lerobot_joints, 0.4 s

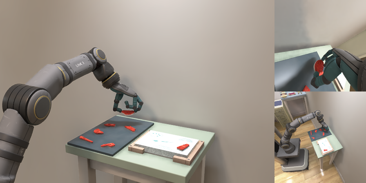R joints -16 28 10 57 -39 82 71, 568 103 52, 0 0 -100, 69 -72 0, 26, tips 13 13 91, 13 67 91, 5 36 59. Torso joints 241. Base. Camera -47 -595 378, 66 70 -26, 73 -69 -1
{"j1.pos": -15.7, "j2.pos": 27.9, "j3.pos": 10.1, "j4.pos": 57.3, "j5.pos": -39.5, "j6.pos": 82.3, "j7.pos": 71.2, "grip.pos": 32, "thumb_x.pos": 12.8, "thumb_y.pos": 12.9, "thumb_z.pos": 90.7, "index_x.pos": 13.0, "index_y.pos": 66.7, "index_z.pos": 91.4, "middle_x.pos": 5.3, "middle_y.pos": 36.4, "middle_z.pos": 59.2, "t1.pos": 241.2, "forward.pos": 0.0, "left.pos": 0.0, "turn_left.pos": 0.0}

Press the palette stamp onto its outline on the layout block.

{"j1.pos": -8.7, "j2.pos": 25.4, "j3.pos": 4.1, "j4.pos": 60.1, "j5.pos": -37.7, "j6.pos": 85.9, "j7.pos": 77.4, "grip.pos": 29, "thumb_x.pos": 12.9, "thumb_y.pos": 14.8, "thumb_z.pos": 89.9, "index_x.pos": 13.1, "index_y.pos": 65.4, "index_z.pos": 91.2, "middle_x.pos": 5.3, "middle_y.pos": 36.4, "middle_z.pos": 58.7, "t1.pos": 241.2, "forward.pos": 0.1, "left.pos": 0.1, "turn_left.pos": 0.0}
